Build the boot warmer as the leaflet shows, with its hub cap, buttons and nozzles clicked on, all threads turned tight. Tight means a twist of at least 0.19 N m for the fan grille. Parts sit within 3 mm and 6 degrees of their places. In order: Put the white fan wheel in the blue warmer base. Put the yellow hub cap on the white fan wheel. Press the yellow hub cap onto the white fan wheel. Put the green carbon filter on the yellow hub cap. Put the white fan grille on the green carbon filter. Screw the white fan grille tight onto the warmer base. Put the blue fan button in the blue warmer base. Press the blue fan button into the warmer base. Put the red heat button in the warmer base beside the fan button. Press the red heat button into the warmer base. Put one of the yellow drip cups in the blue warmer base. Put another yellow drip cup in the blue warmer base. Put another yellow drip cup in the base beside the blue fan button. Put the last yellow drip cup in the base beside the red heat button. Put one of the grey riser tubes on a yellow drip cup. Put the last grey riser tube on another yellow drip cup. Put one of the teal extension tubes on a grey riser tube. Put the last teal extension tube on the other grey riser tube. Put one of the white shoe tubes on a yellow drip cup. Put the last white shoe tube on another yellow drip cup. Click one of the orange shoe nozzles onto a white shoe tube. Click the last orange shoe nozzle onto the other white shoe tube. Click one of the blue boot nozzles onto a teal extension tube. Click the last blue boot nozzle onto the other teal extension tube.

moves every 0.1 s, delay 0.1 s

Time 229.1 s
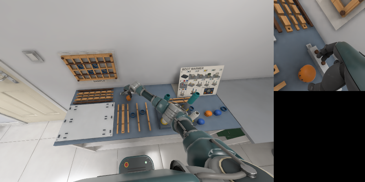C551 R478674382500600500441500581064t515507624i524586626m506586625r490540566l478539559e548611302

R499501500
hold
hold
hold
R500510498
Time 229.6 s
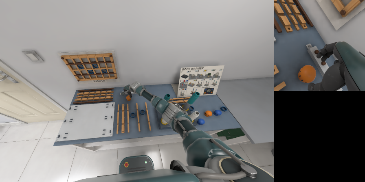C551 R478674382500600500441500581064t515507624i524586626m506586625r490540566l478539559e548611303

R500520498
R499525498
R498522499
R499517498
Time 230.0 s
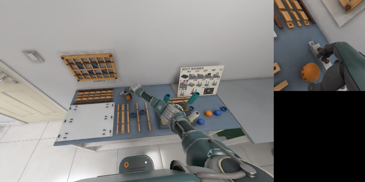C551 R478680382500600500441500581064t515507624i524586626m506586625r490540566l478539559e545612302

R500511498
R500505499
hold
hold
